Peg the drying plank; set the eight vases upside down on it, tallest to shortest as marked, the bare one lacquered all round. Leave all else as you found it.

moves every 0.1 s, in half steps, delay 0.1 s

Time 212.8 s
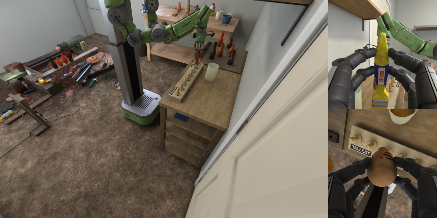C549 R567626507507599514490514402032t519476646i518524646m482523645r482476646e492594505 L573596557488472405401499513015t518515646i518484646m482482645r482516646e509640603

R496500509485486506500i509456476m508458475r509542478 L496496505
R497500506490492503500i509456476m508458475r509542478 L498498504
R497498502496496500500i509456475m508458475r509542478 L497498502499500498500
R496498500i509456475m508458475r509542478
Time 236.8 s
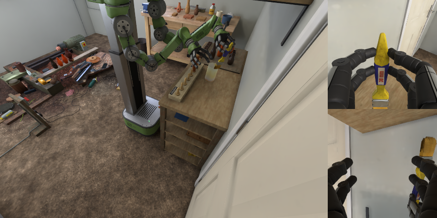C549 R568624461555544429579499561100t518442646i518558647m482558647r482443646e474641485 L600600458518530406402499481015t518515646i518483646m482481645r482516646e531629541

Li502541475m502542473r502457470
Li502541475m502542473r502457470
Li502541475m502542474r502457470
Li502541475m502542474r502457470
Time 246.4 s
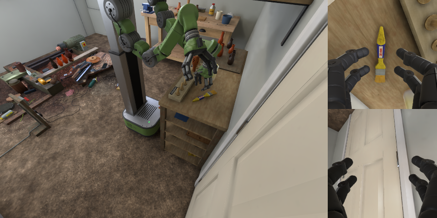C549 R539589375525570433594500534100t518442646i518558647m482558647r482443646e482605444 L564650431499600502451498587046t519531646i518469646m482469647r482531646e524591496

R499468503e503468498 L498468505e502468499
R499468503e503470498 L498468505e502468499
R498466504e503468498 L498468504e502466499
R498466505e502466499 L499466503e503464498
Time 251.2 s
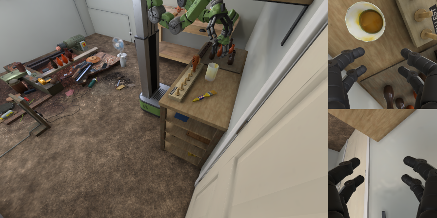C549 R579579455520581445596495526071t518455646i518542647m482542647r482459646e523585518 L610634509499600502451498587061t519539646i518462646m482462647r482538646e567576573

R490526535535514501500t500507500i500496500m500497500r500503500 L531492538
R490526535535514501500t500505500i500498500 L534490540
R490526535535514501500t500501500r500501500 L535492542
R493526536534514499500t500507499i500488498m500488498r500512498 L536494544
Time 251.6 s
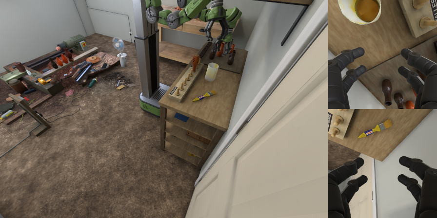C549 R577586463514593466599490513058t518462646i518536647m482536647r482464646e519576518 L617632517499600502451498587061t519539646i518462646m482462647r482538646e570578577

R493526536534512499500t500502500i500499500m500499500r500501500 L536496544502500496500
R493526536535512501500t500506500i500493499m500493499r500507499 L535494542504502491500
R492528534533514502500t500499501i500505501m500505501r500495501 L534496543505504488500
R494526533532514500500 L533498541506506485500
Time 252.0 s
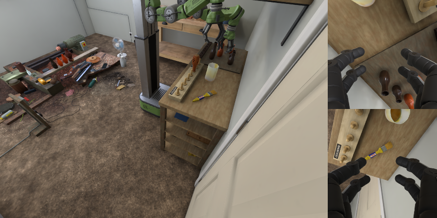C549 R576592471512599489599488501049t518466646i518531646m482531646r482469646e515568519 L625631526502600503451499587061t519539646i518462646m482462647r482538646e573579581

R494524533534514499500 L534500540506506485500
R498524533535514501500 L534502540506504485500
R501524530535514501500t500499500 L534504543507504484500
R504522528534512499500i500501500 L535504542506506483500
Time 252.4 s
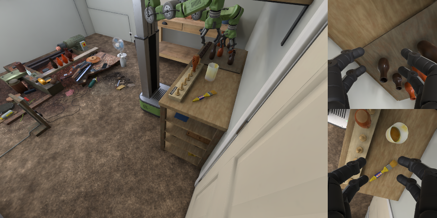C549 R575598478511598514599491487053t518465647i518535647m482535647r482465647e513563517 L633632534513599506455500589061t519539646i518462646m482462647r482538646e572583585

R505518525534514499500e504494479 L535506542505506484500
R508516523533514502500e511502475 L533506541506504485500e500514509
R512516521533514502500e513506474 L533508541507504484500
R513516518532514500500e512506473 L534508540505504484500e499512507
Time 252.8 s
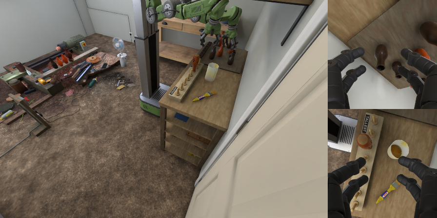C549 R577602484513592537597496475054t518465647i518535647m482535647r482465647e513561513 L641633543524596510458501591061t519539646i518462646m482462647r482538646e572588590

R514514517534514499500 L533512541506504485500
R516512516534514499500 L533510541506506485500
R515514519534514499500e509500483 L531514542506506485500e496532518
R516512516532514500500e511532475 L532512540505504484500e500520509
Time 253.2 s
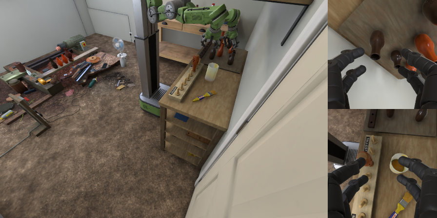C549 R580606488518579558593505465055t518465647i518535647m482535647r482465647e516561508 L650636552535593513462501592061t519539646i518461646m482462647r482538646e570592594

R517514513532514500500 L533514541506504485500
R518516515532514500500e511536478 L533516541506506485500e499508510
R518516515534514499500 L532518540506506485500
R518516515534514499500 L530518541505504484500
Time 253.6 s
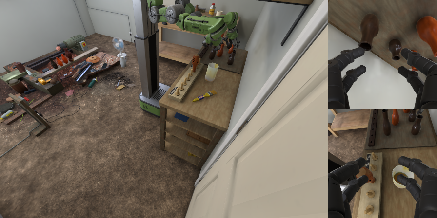C549 R585609492524563574589515458055t518465647i518535647m482535647r482465647e518567503 L657639560545588515466501594061t519539646i518461646m482462647r482538646e569596599

R518516515532514500500 L529520539505504484500
R518516515532514500500 L531522538506504485500
R518518515532516500500 L531524538506504485500
R518520515534516499500 L529526534506504485500
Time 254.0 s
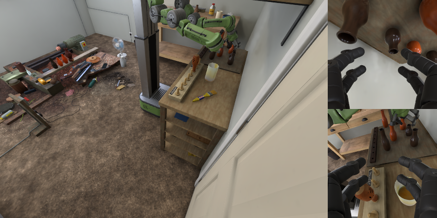C549 R589612495532542585585527454055t518465647i518535647m482535647r482465647e519571499 L665643568555582517469501595061t519539646i518461646m482462647r482538646e568600603

R518520515534514499500 L528526533504504486500
R517518513532514500500e508508491 L523522528503504489500e500518512
R518518515532514500500 L519520526504504491500
R517518513531514501500 L516514521504504491500
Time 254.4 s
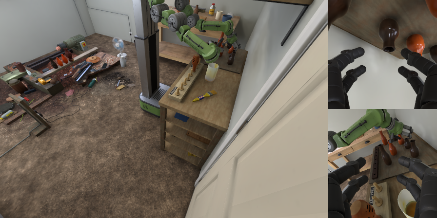C549 R594616497542520589579540454055t518465647i518535647m482535647r482465647e521575497 L671649575563576518472501596061t519539646i518461646m482462647r482538646e567603606

R514514513526512501500 L513510515502502492500
R509510511519508501500 L510508513502500495500
R505506509512506500500e488564519 L506506510500500496500e504496500
L502502508
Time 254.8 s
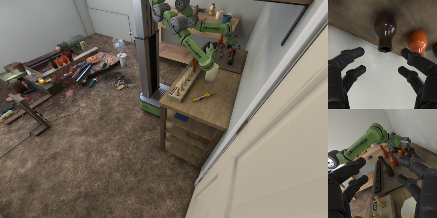C549 R598619499549502587575549456055t518465647i518535647m482535647r482465647e523579496 L675652579567572519473500596061t519539646i518461646m482462647r482538646e567605608

R496500505502502499500
hold
hold
hold
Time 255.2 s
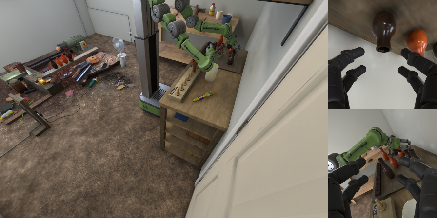C549 R598620500550500586575550456055t518465647i518535647m482535647r482465647e521586498 L676652579568571518473500596061t519539646i518461646m482462647r482538646e567605608

hold
Re508486493 L502512503e509484495
L505526504
L505540504500500500500
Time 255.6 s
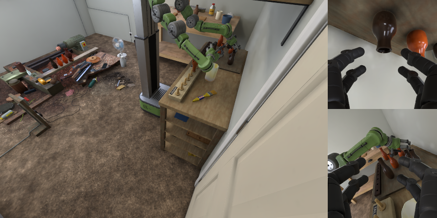C549 R599620500550500586575550456055t518465647i518535647m482535647r482465647e521585498 L676654579568571519473500596061t519539646i518461646m482462647r482538646e567604608

L502552503t500497500i500503500m500503500r500497500
L501546502t500495500i500505500m500505500r500495500
L498538501500500500500m500505500
L498528501t500495500i500505500m500505500r500495500
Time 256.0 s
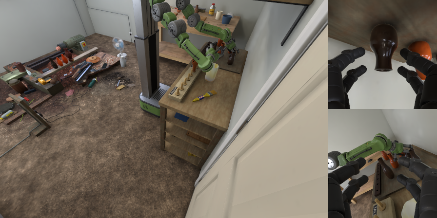C549 R599620500550500586575550456055t518465647i518535647m482535647r482465647e521585498 L677664580568571519473500596057t519536646i518464646m482464647r482536646e569602607

L498520501t500496500i500505500m500505500r500495500
L497512502t500501500i500505500m500505500
Li500505500m500505500r500495500
Li500505500m500505500r500495500
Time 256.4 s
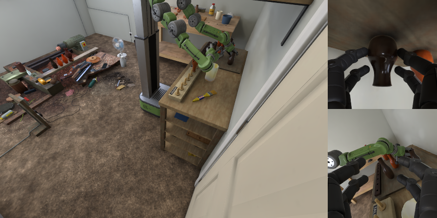C549 R598620500550500586575550456055t518465647i518535647m482535647r482465647e521585498 L677669580568571519473500596047t519532646i518469646m482469647r482531646e571602606

Li500505500m500505500
Li500505500m500505500r500496500
Li500499500m500505500r500496500
Li500499500m500505500r500496500
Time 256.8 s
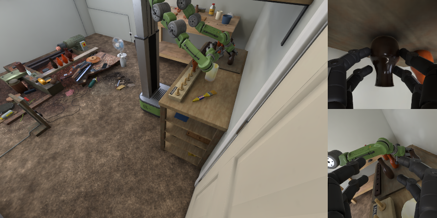C549 R599620500550500586575550456055t518465647i518535647m482535647r482465647e521585498 L677669580568571519473500596046t519535646i518473647m482475647r482526646e571602606

Lm500505500r500501500
Lm500505500
Lm500505500
Lm500505500
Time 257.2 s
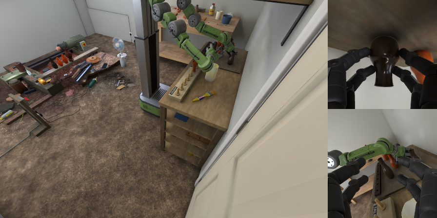C549 R598620500550500586575550456055t518465647i518535647m482535647r482465647e521585498 L677669580568571519473500596047t519535646i518472647m482481647r482526647e571602606

Lm500506500
Lt500496500i500507499m500507498r500493499
Lt500485497i500521493m500519491r500479493
Lt500476493i500532486m500530483r500468486
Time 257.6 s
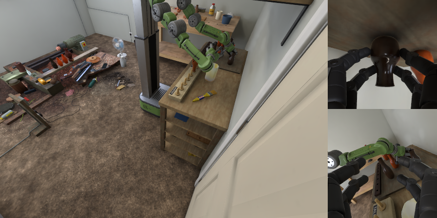C549 R599620500550500586575550456055t518465647i518535647m482535647r482465647e521585498 L677669580568571519473500596046t519535646i518473647m482485647r482526646e571602606

L498496504t500475493i500531487
R498498505 L499486503t499480495i500525491m500520490r500479492
R499496507e501506502 L499470503t499482496i500524492m500517492r500482494
R499496507e500512504 L496454498494502501500t499482495i500524491
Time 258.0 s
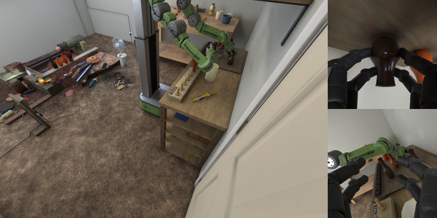C549 R599620500550500586575550456055t518465647i518535647m482535647r482465647e521585498 L677668580568571519473500596042t519533646i518475646m482489645r482520645e570602606

R499498507e502512503 L487448493487502505500
R499498510 L476440486480502509500t499479494i500528489m500521490r500478492
R499496510 L464436477472504511500t499476493i500531487m500524488r500475490
R500496509 L454436468468506513500t499474491i500534484m500527485r500472487
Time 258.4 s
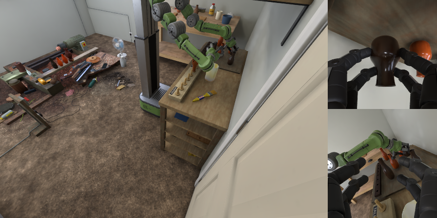C549 R599619501550500586575550456055t518465647i518535647m482535647r482465647e520587500 L674657577565575511474508596042t519533646i518475646m482489645r482520645e567603609

R503498510 L450438464467504514500
R502498512 L448442461467504514500t499474492r500473488
R502498512 L445446460467506514500t499475492e482506513
R502498512 L445450460467506514500e485508511
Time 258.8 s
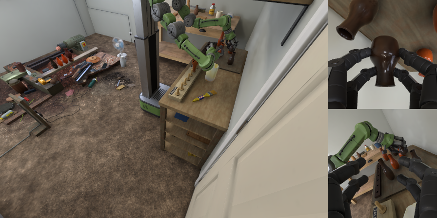C549 R600619503550500586575550456055t518465647i518535647m482535647r482465647e520588501 L664644569558581490476528593041t519533646i518475646m482489645r482519645e561604613

R504498511 L445456460467504514500
R505496513 L446458457465504515500
R503498514 L446462457465506515500
R503498514 L447464459465506515500
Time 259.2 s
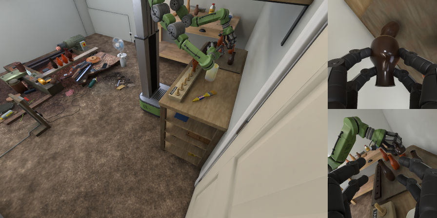C549 R601619505550500586575550456055t518465647i518535647m482535647r482465647e520590503 L651634559549581467476548584041t519533646i518475646m482489645r482519645e556606616

R504498511 L447468459465506515500
R504498511499498498500 L450472460465506515500m501526486
R502498512e509490500 L450476460467506514500
R503498510500500500500e507490501 L450478460465504515500
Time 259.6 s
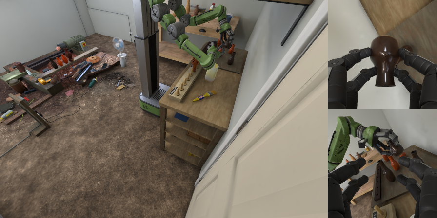C549 R603619507550500587575550457055t518465647i518535647m482535647r482465647e521590504 L640627549538574446473566570041t519533646i518475646m482489645r482519645e552606618

R500498509e504494502 L448480461465504515500e483516510
R500498509 L449484462467506514500e483520510
R503498510 L449484462467506514500e478514510
R503498510 L449486462467506514500e475508512
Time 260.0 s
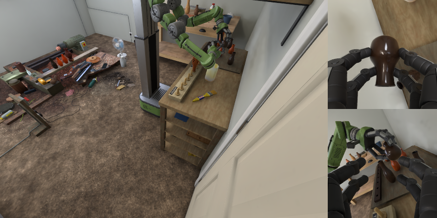C549 R603619509550500587575550457055t518465647i518535647m482535647r482465647e521589505 L629622539529562427467578553041t519533646i518475646m482489645r482519645e547609621

R500498509 L452490463466506513500
R499498507 L455494466467504512500
R499498507 L460494470472504511500
R501498506 L468494477480504509500
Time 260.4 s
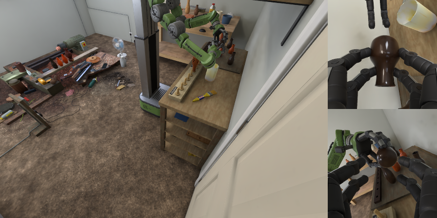C549 R604619510550500587575550457055t518465647i518535647m482535647r482465647e521589506 L618620531521545413461585534041t519533646i518475646m482489645r482519645e541611624

L479496487487502505500t499480494i501528488m501519491r501481493
R499498503 L488500495492502502500t499482495i501525490m501516493r501484494
Li501525490m501516493r501484495
Li501525490m501516493r501484494
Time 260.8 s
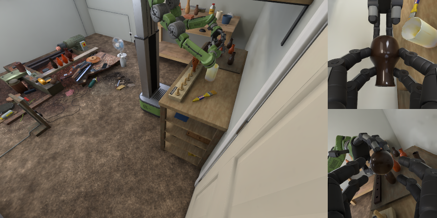C549 R605619511550500587575550457055t518465647i518535647m482535647r482465647e521590506 L613619527517536408457587525042t519533646i518475646m482489645r482520645e538612625

hold
R499498503 Li501525490m501516493r501483494
R504498511502496499500 L498498501
R507500521502494499500t500502500i500498500m500498500r500502500
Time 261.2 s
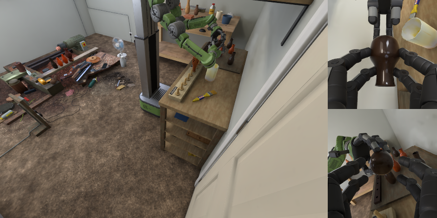C549 R605619511550500587575550457055t518465647i518535647m482535647r482465647e521590506 L613619527517535408457587525042t519533646i518475646m482489645r482520645e538612625

R511500528502494499500t500505500i500495500m500495500r500505500
R513498532t500505500i500495500m500495500
R512496530t500505500i500495500m500495500r500505500 Lt499481495i501525490m501516493r501483494
R510498526t500505500i500494500m500495500r500505500 Li501525490m501516493r501483494
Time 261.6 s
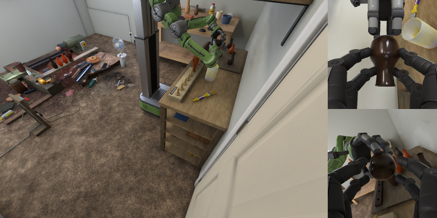C549 R608619516546498589577550461047t518468647i518532647m482532647r482468647e525589507 L613619526517535408457587525042t519533646i518475646m482489645r482520645e539612625

R505498518t500506500i500494500m500495500r500505500 Li501525490m501516493r501483494
R499498507t500505500i500494500m500495500r500501500 Li501525490m501516493r501483494
Rt500501500i500494500m500499500 Li501525490m501516493r501483494
Rt500508498i500488497m500487497r500513497 Li501525490m501516493r501483494
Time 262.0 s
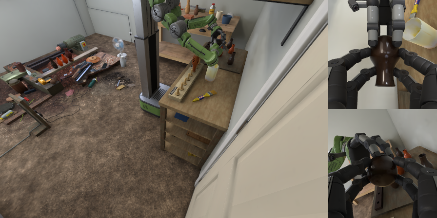C549 R609619520546498589577550460037t518474647i518526647m482528647r482471647e525590509 L613619527517535408457587525042t519533646i518475646m482488645r482520645e539612625

Rt500518494i500476491m500475491r500526491 Li501525490m501516494r501483495
Rt500519493i500475490m500473490r500528490 Li501526490m501516494r501483495
Li501526490m501516493r501483494
Rt500518493i500474490m500473490r500528490 Li501526490m501516493r502483494
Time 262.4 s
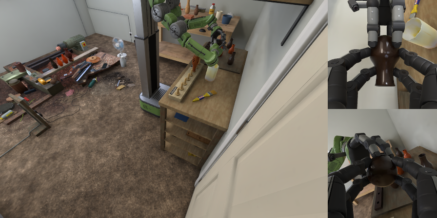C549 R609619520546498589577550460032t519476646i518524646m482525646r482473646e525590509 L613619526517535408457587525042t519533646i518475646m482488646r482520646e539612625

Rt500520492i500471487m500470487r500531488 Li501526490m502516493r502483494
Rt499523491i500468485m500466485r500534486 Li501526490m502516493r502483494
Rt499523490i500466484m500465484r500535484 Lt499485496i501521492m501513494r501487495
R498496501 L498496501t500494499i500508498m500505498r500495498
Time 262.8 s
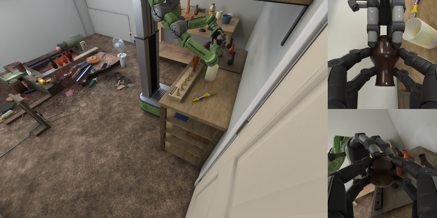C549 R609619520547498589577550460030t519477646i518523646m482525646r482474646e525590509 L613619527517535408457587526042t519533646i518475646m482488646r482520646e539612625

R498494501 Lt500501500i500499500m500499500r500501500
Lt500501500i500499500m500499500
Lt500502500i500499500m500499500r500502500
Lt500502500i500499500m500498500r500502500
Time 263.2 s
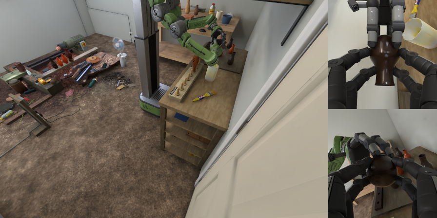C549 R609619519546498589577550460030t519477646i518523646m482525646r482474646e525590509 L613618526517535408457587525046t519535646i518473646m482486646r482521646e539612625

L499498503t500505500i500495500m500494500r500506500
R492498491 L504498516t499510500i500487500m500480500r500518500
R483498475 L512496530t499502500i500496500m500484500r500508500
R472500463492498502500 L525496544505500493500t499504500i500494500m500482500r500509500
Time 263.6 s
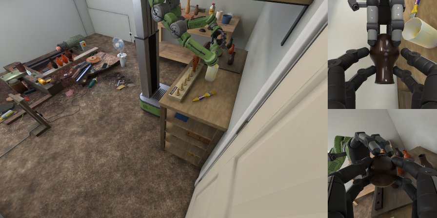C549 R609619519546498589577550460030t519477646i518523646m482525646r482474646e525589508 L614618528517535408457587526056t519540646i518468646m482479646r482528646e539612625

R463500454483496503500 L532496553513502483500t500503500i500496500m500489500r500505500
R452504447475494505500 L539494556519502478500t500502500
R442508443469492506500 L546496557522502474500t500499500
R437510441465490508500 L549498557525504472500t500497500
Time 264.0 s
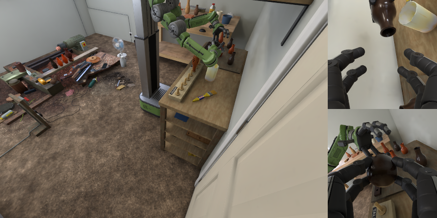C549 R601620508544509589577547457030t519477646i518523646m482525646r482474646e522587504 L621618538520541411467588533067t518544646i518461646m482462646r482538646e540612626

R435512442464490509500 L550498557525504472500t500496500
R435512442464490509500 L550502557525502472500
R435512442465490508500 L550506557525502472500
R435512442465490508500 L550508557524502470500
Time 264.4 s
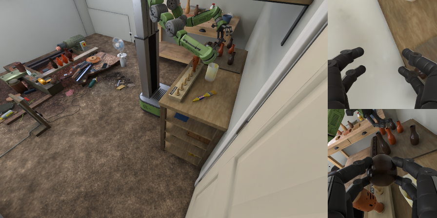C549 R587624495537535586577540450030t519477646i518523646m482525646r482474646e517584500 L632618551528552419487585550064t518540646i518461646m482461646r482539646e546610626

R435512442464490509500 L549510557524502470500
R436512444464490509500e485470490 L549514557525502472500e510500501
R436510444464490509500i501467484m501465484r501535485e486466492 L549516557525502472500e517504502
R435510442465490511500i501467484m501465484r501535485e485476494 L550518557525502472500e515504503
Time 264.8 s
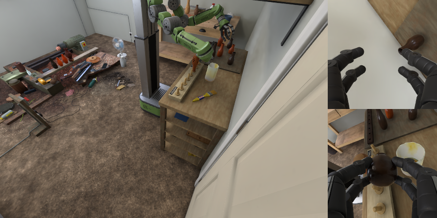C549 R573628481529559576579530446030t519477646i518523646m482525646r482474646e512579497 L644621563538559429506575566063t518540646i518461646m482461646r482539646e549610626

R437512441465490511500i501466484m501465484r501535485e485488497 L549524557525502472500
R438512443464490509500i501467484m501465484r501535485e483494503 L549526557524502470500e505504502
R438512443464490509500i501467484m501465484r501535485e482498505 L549528557523502471500e504502507
R438512443464490509500i501467484m501465484r501535485e482500508 L547532558524502470500e504500502
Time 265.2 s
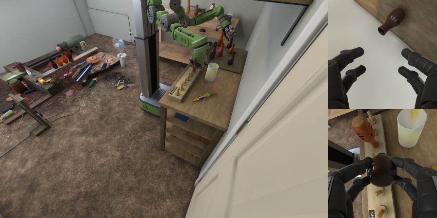C549 R559631468520578559580521445030t519477646i518523646m482525646r482474646e508576497 L655626576550562439523558578063t518540646i518461646m482461646r482539646e552611627

R436514444464490509500i502467484m502465484r502535485e481506511 L545536559524502470500e502504508
R436512444464490509500i502467484m502465484r502535485e480510514 L548538560524502470500e506504506
R438512443464490509500i502467484m502465484r502535485e481522515 L548540560525502472500e508506507
R438512443464490509500i502467484m502465484r502535484 L548542560524500470500
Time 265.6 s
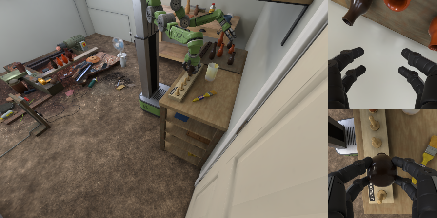C549 R545635454511592537583512446030t519477646i518523646m482525646r482474646e503577500 L667634589562560449536537586063t518540646i518461646m482461646r482539646e553611629

R439514445464490509500i502467484m502465484r502535484 L549546557523500471500
R444514449465492508500i502467484m502465484r502535485 L545546551522502474500
R449512455470494508500i502467484m502465484r502535485 L538544547521502477500
R461508464478494506500i502467484m502465484r502535484 L529536534514500480500
